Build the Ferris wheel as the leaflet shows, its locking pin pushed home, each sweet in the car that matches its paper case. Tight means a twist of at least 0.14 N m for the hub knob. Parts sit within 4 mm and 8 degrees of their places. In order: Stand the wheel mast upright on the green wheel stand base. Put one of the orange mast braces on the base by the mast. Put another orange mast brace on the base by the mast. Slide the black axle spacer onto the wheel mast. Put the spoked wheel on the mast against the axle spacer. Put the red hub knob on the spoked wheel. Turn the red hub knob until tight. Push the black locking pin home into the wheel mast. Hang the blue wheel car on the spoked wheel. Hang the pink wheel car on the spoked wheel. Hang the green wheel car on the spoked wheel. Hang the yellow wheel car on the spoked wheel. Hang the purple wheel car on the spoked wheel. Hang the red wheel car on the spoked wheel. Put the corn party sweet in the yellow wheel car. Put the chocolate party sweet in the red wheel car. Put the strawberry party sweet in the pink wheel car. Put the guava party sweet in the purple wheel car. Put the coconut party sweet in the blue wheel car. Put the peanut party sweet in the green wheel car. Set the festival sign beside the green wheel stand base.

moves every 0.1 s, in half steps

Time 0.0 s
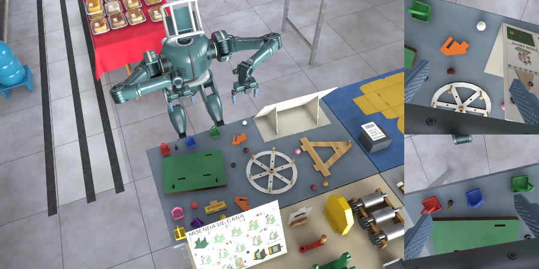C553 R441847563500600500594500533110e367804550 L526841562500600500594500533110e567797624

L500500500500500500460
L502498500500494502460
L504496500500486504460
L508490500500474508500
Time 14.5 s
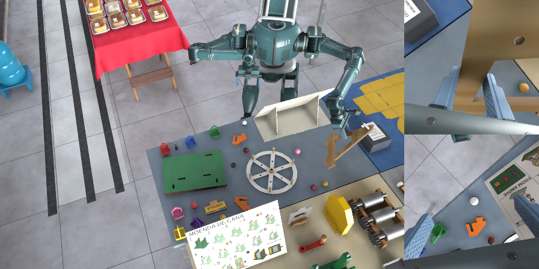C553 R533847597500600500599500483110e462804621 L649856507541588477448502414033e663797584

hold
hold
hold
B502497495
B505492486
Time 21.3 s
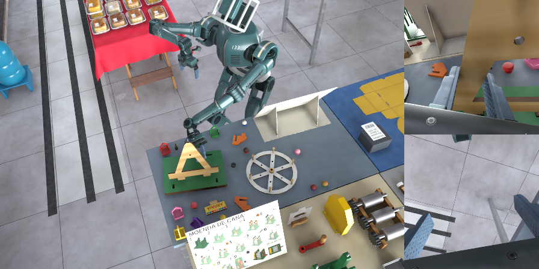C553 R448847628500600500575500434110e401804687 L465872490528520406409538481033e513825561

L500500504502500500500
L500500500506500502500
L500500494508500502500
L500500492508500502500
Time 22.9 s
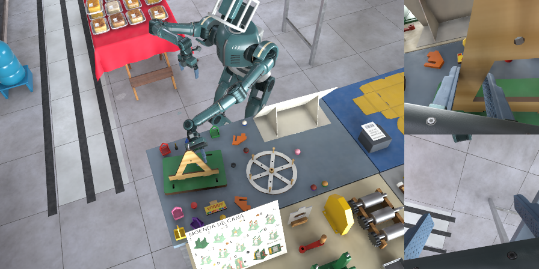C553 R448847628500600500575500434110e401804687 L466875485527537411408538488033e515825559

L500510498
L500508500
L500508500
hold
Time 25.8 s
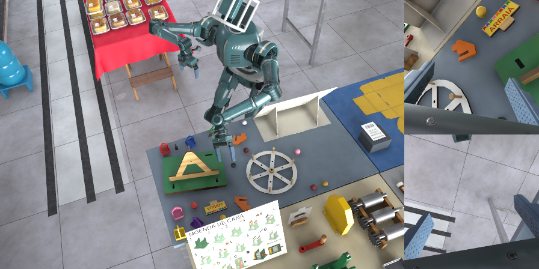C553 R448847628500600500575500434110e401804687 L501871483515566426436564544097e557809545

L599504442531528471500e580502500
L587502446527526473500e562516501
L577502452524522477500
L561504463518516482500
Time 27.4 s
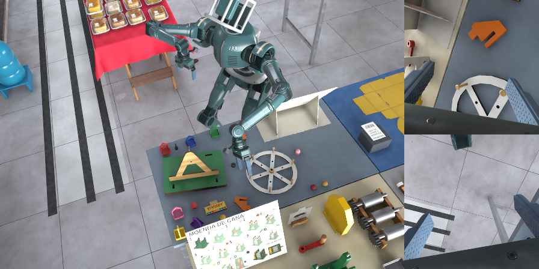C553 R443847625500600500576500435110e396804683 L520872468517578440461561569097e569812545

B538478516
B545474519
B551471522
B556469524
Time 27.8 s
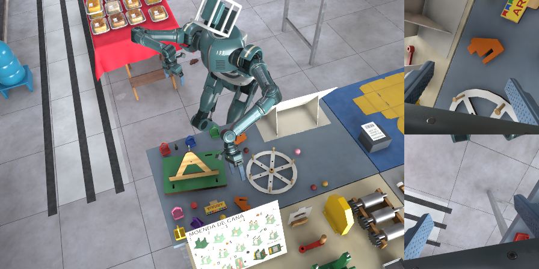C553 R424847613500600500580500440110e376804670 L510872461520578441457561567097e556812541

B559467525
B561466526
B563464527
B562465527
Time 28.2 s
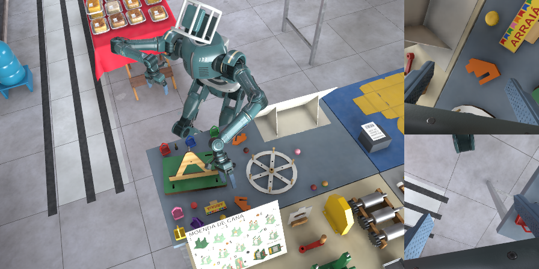C553 R401847595500600500584500446110e349804648 L498872450525578443452561563097e539812533

B560466526
B558467526
B553470523
B549472521
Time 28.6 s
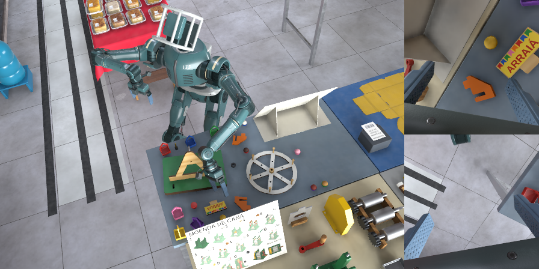C553 R381847577500600500588500452110e324804626 L488872439529578445448561560097e522812525

B543476518
B535480515
B527484512
B518489508
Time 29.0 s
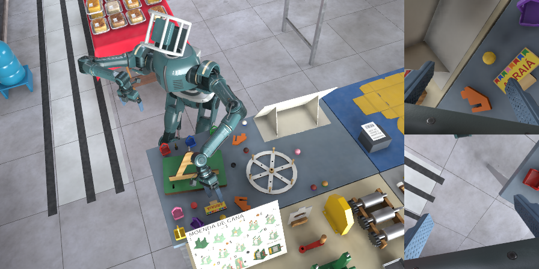C553 R370847566500600500590500456110e310804611 L483872433531578446445561558097e512812519

B510494505
hold
hold
hold
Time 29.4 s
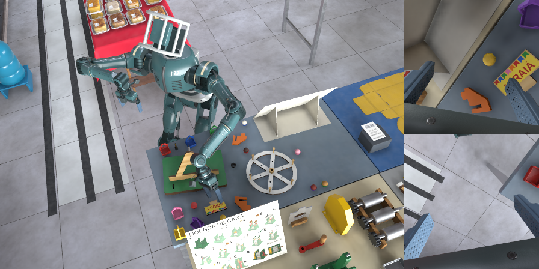C553 R369847565500600500590500456110e308804608 L483872432531578447445561557097e511812519

hold
hold
L508504502506504498500
L516510506512508494500
L528520509520514490500
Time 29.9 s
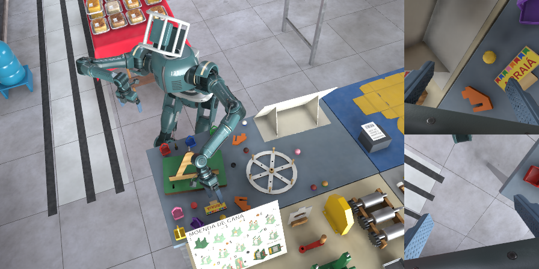C553 R369847565500600500590500456110e308804608 L484873433531580449448560561097e511812519

L536526511528520485500
L550534515536528481500
L558538519544534477500
L564542521547536475500
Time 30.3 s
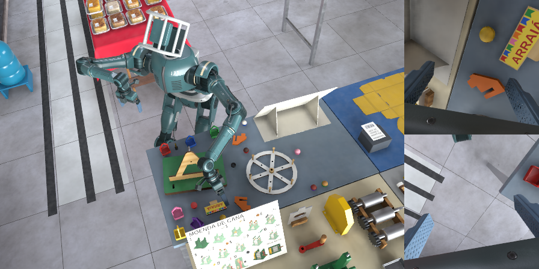C553 R369847565500600500590500456110e308804608 L494880436534587464468547582097e512814519

L562540521547536475500
L564540521547536475500
L562538521546534477500
L554532519540530479500
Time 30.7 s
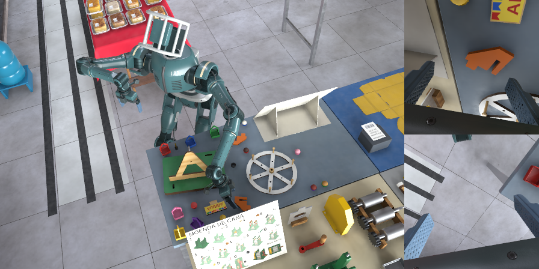C553 R369847565500600500590500456110e308804608 L507888440542589484497519598097e508818517

L544526515532524483500
L530518509522518488500
L520510506514512492500
L510504502
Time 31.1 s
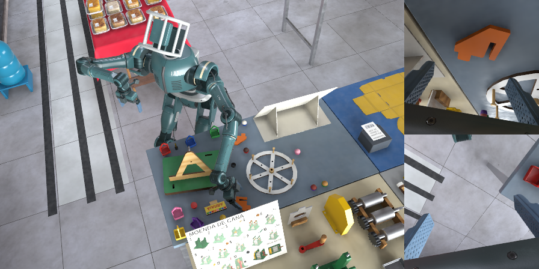C553 R369847565500600500590500456110e308804608 L514892443549587493512501599097e505822515

hold
hold
hold
L504514500
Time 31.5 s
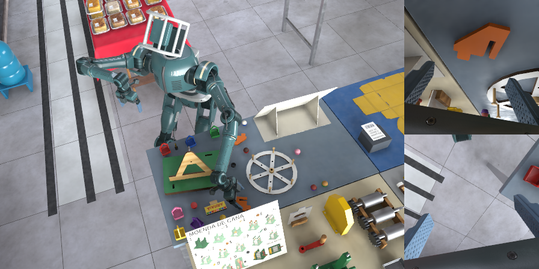C553 R369847565500600500590500456110e308804608 L514892443549587493512500599097e505822515

L508530500
L514548502502498500500
L516556502
L516552500
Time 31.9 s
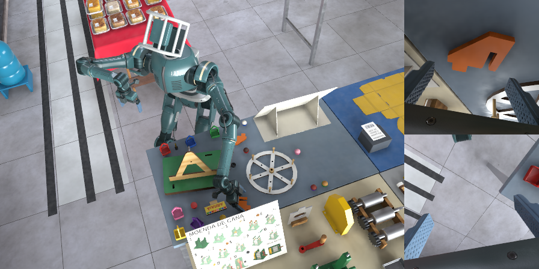C553 R369847565500600500590500456110e308804608 L518902443549587495511499599097e503827515

L514540500
L514528500
L514524500
hold
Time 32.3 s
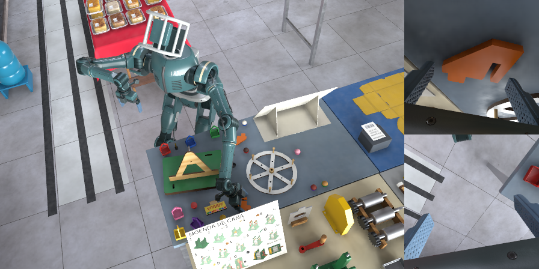C553 R369847565500600500590500456110e308804608 L520908443549587495511500599097e501832515

hold
L500500498
L502500500500500500460
L500500500500500500460
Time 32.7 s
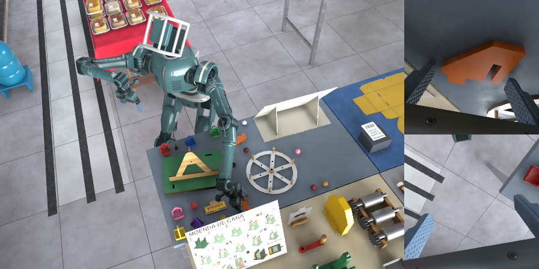C553 R369847565500600500590500456110e308804608 L520908443549587495511500599091e501832515

L500500500500500500460
L500500500500500498460
L500500500500500500460
L500500500500500500490
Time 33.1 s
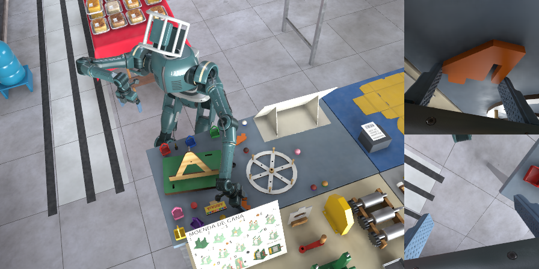C553 R369847565500600500590500456110e308804608 L520908443549587495511500599076e501832515

L500500500500500500490
L500500500500500500490
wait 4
L500486500
L496468500500500502500
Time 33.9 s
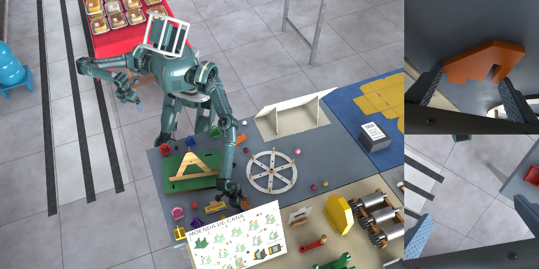C553 R369847565500600500590500456110e308804608 L520907443549587495511500599076e502832515

L484450502502500512500
L468442509505500524500
L442442513505500544500
L422452520507500560500
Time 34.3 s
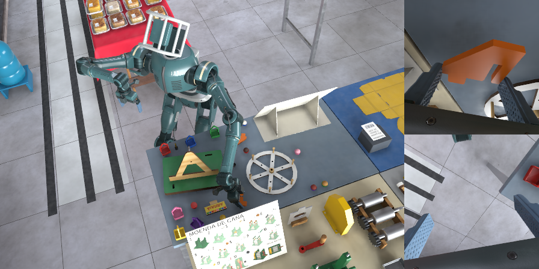C553 R369847565500600500590500456110e308804608 L514896444534594496512500599076e509824517

L410458522509500568500
L406458522512500570500
L414462520509502564500e520496512
L428468518507502554500
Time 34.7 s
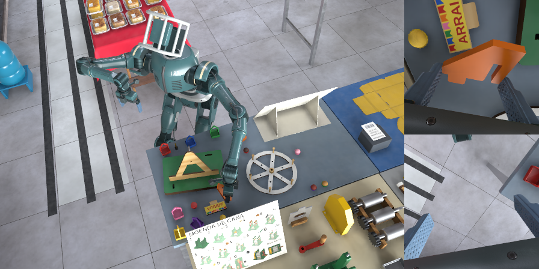C553 R369847565500600500590500456110e307803608 L495888448487599502513499599076e515822520

L450476513505500540500
L468486509505500526500
L484492504
hold
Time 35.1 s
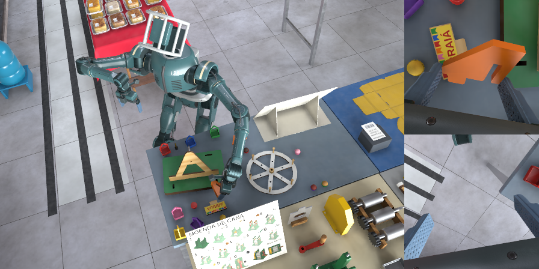C553 R369847565500600500590500456110e307803608 L488884450467594505513499599076e517823521

L500500500500500500500
hold
B499500501
B498496509
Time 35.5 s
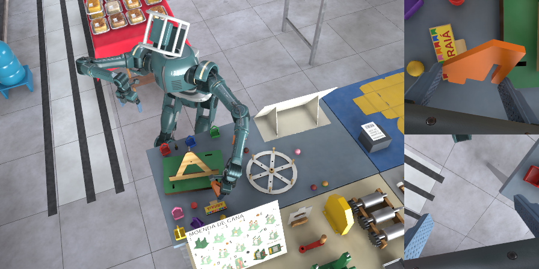C553 R369847565500600500590500457110e307803608 L488884450467594505513499599076e517823521

B497488523
B495479539
B494472551
B493469557
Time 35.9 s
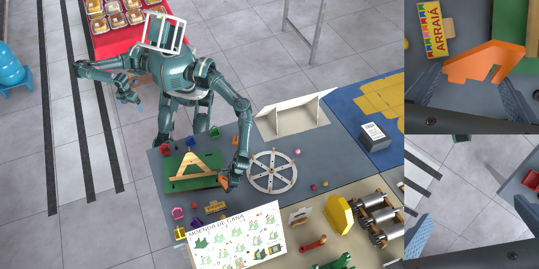C553 R369847564500600500594500466110e304803601 L499884461467594502503499600076e521823535

L500498500 B493469557
B493472552
B495478540
B497487525
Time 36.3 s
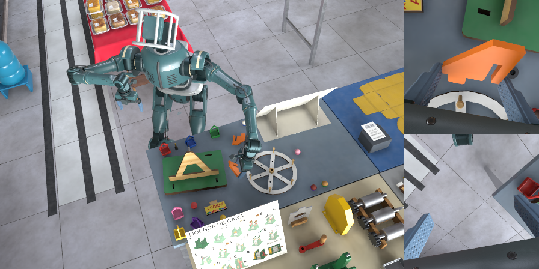C553 R369847562500600500598500480110e299803589 L513884480467594497488499599076e524823556

hold
hold
hold
hold
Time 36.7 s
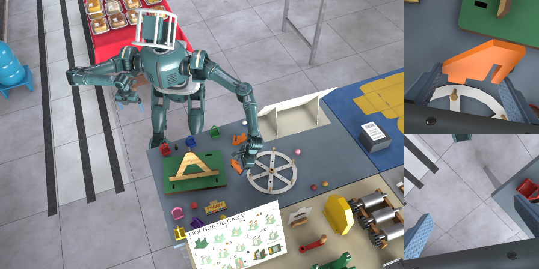C553 R370847562500600500598500481110e299803588 L514884482467594496487499599076e524823558

hold
hold
L490502500500500508500
L478504500498500516500
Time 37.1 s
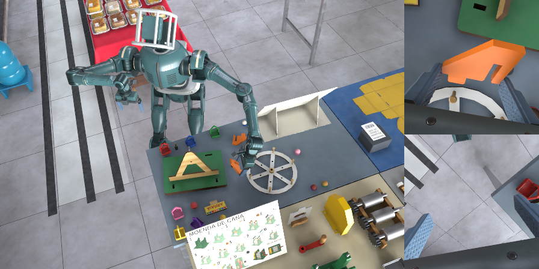C553 R370847562500600500598500481110e299803588 L514884482465594496487499599076e524823558

L464508499497500526500
L452512499495500538500
L436514499493500550500
L424516500491500558500
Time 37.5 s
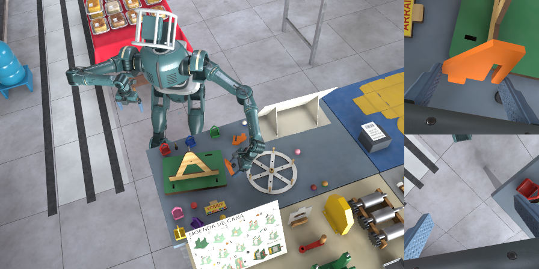C553 R370847562500600500598500481110e299803588 L502887482439579493487499599076e525828559

L420516500491500562500
L422514500493500562500
L434510499493500554500
L448506501495500544500
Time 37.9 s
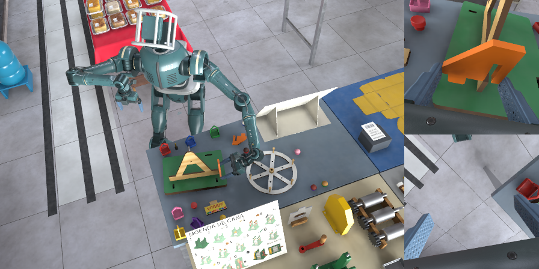C553 R370847562500600500598500481110e299803588 L487889482413547489488500599076e521839558

L464504501497500530500
L476504501498500520500
L488502500498500510500
hold
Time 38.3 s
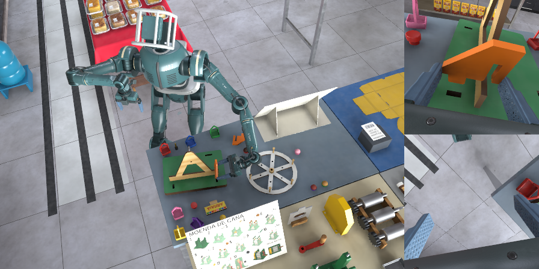C553 R370847562500600500598500481110e299803588 L483890482407536488488500599076e518845557

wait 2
L500502500
L500506500
L500510500
L500512500498500500500
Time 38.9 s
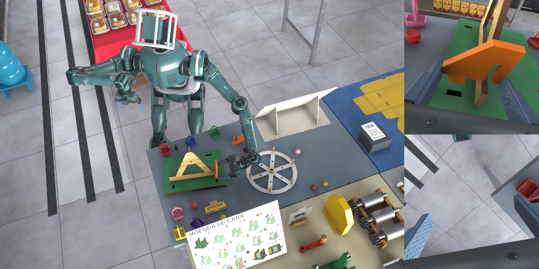C553 R370847562500600500598500481110e299803588 L483891482407536489488500599076e518845556

L500512502
L500512502
L500510500
L500510498
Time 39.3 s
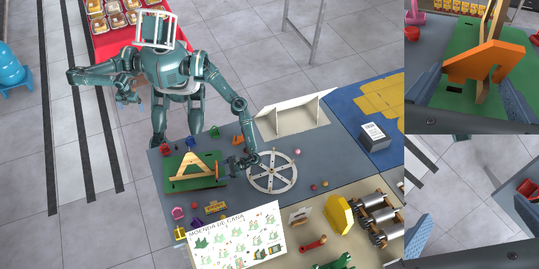C553 R370847562500600500598500481110e299803588 L483893482407536488488501599076e517847556

L500512500
L500512500
L502512500
L500510500
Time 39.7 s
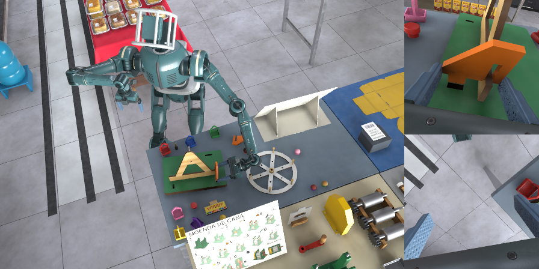C553 R370847562500600500598500481110e299803588 L483896482407536488488501599076e514848555

L500510500
L500510500
L500508500
L498506500
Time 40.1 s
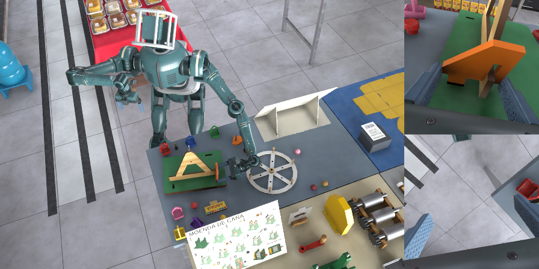C553 R370847562500600500598500481110e299803588 L483898482407536488488501599076e512850554

L500504498
hold
L500502500
L500504500
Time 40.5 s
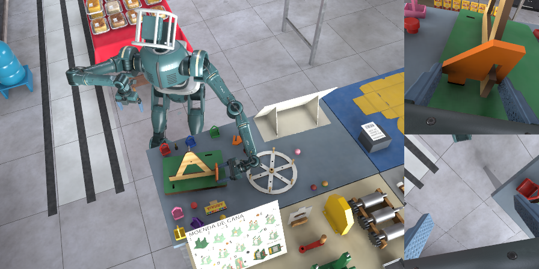C553 R370847562500600500598500481110e299803588 L483898482407536488488501599076e511850554

hold
L500500500
hold
hold
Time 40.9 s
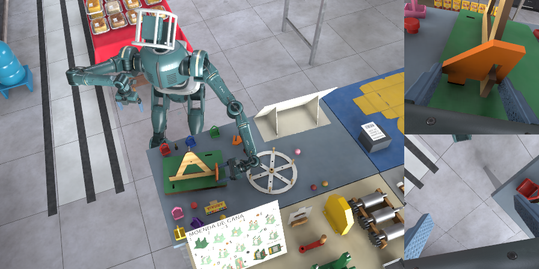C553 R370847562500600500598500481110e299803588 L483898482407536488488501599076e511850554

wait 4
L502500500
L504500500500502500500
L504502500
L504502500
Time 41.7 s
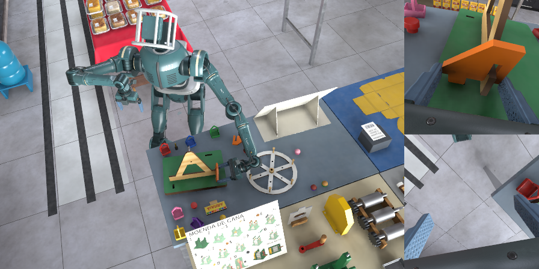C553 R370847562500600500598500481110e299803588 L484898482407536489489501599076e509851552

L502504500500500494500
L500504500502500486500
L498504500502498480500
L496508500502498478500
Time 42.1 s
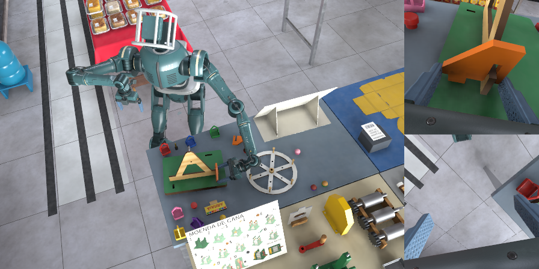C553 R370847562500600500598500481110e299803588 L483899482410543489489501599076e514848555

L498510500502500484500
L498510500502500492500
L500512500
L500512500500500500500
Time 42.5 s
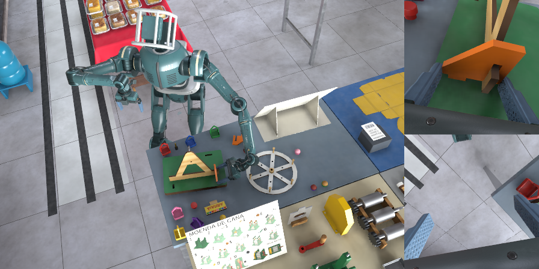C553 R370847562500600500598500481110e299803588 L483901482414550489488501599076e516846556

L500512500
L498514500
L498518500
L500502500
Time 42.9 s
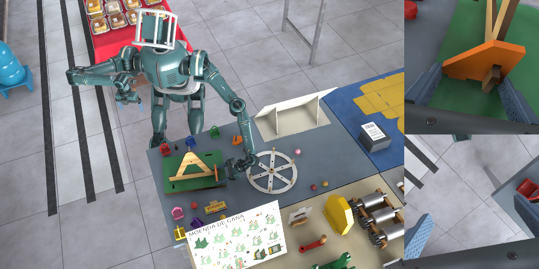C553 R370847562500600500598500481110e299803588 L483901482413549490488500599076e515847555

hold
hold
L500502500500500500500
hold
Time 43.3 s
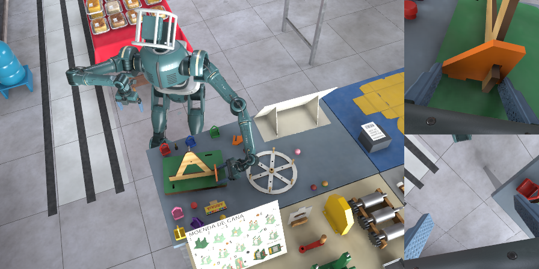C553 R370847562500600500598500481110e299803588 L483901482414550490488501599076e516846556

hold
L500494500
L500484500
L500476498498500500500
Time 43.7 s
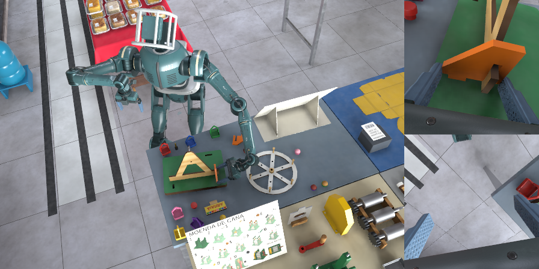C553 R370847562500600500598500481110e299803588 L483900482414550490488501599076e517846556

L500474500498500502500
L500474500498500506500
L500474500500500510500
L500474500500500512500
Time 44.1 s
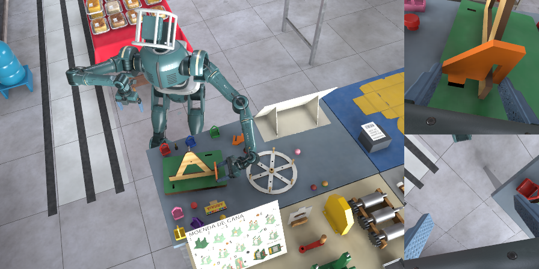C553 R370847562500600500598500481110e299803588 L483895482412547489488501599076e519844557

L500474500498500514500
L502478500498500514500
L500482500498500514500
hold
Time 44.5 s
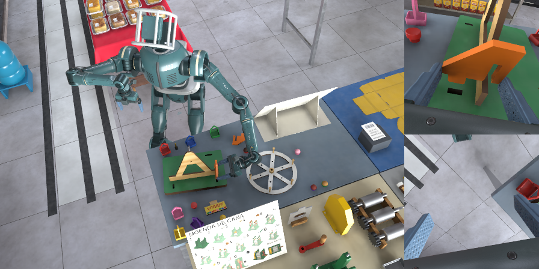C553 R370847562500600500598500481110e299803588 L483890482408538489488501599076e518845557

L500496500
hold
L500500500
hold
L500506500
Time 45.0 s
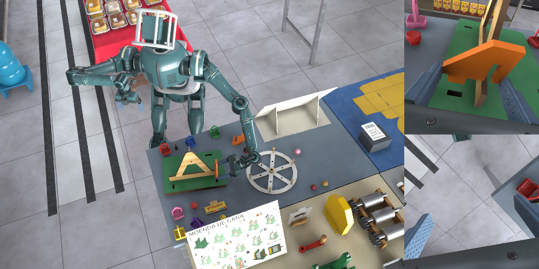C553 R370847562500600500598500481110e299803588 L483890482408537489488501599076e518845557

L500510500
L500512500
L500510500
L500510502
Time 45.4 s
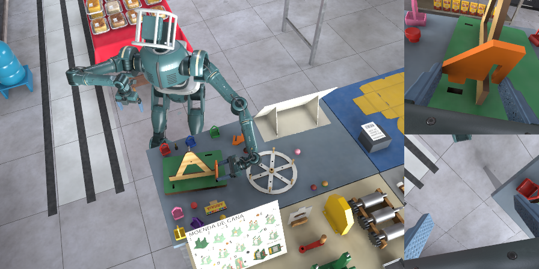C553 R370847562500600500598500481110e299803588 L483892482408537489488501599076e517846556

L500510500
L500512500
L500512500
L500512500
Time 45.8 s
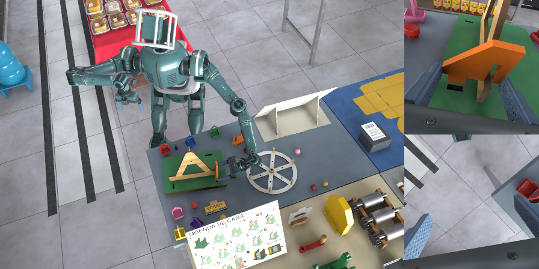C553 R370847562500600500598500481110e299803588 L483894482408537489488501599076e516847556

L500512500
L500512500
L500510500
L500510500
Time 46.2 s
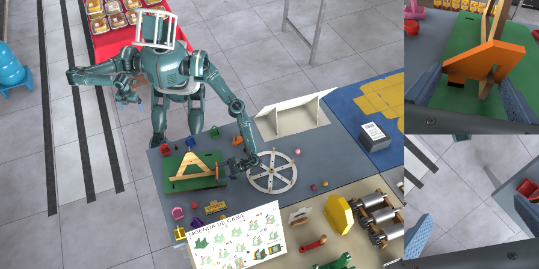C553 R370847562500600500598500481110e299803588 L483897482408537489488501599076e513849555

L500510500
hold
L500504500
L500504500
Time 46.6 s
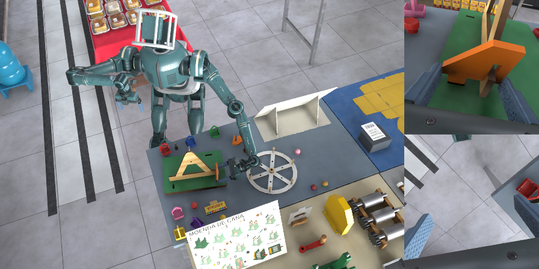C553 R370847562500600500598500481110e299803588 L483898482408537489488501599076e512850554

L500504500
L500502500
L500504500502500500500
L500506500
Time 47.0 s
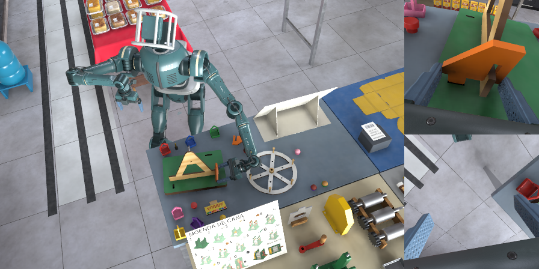C553 R370847562500600500598500481110e299803588 L483898482407536489488501599076e511850554

L500500500500500500500
hold
hold
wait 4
L502500500
